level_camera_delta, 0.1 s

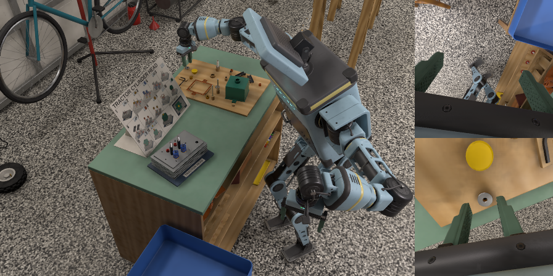R -164 1343 1978, 0 100 -1, -65 -1 -76, 37. L 264 1142 755, 0 100 0, -91 0 41, 110. Base. Camera 1399, -3 70 71, 100 4 0

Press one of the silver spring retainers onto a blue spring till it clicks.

R500504501501500500500 L500500500 B500500500
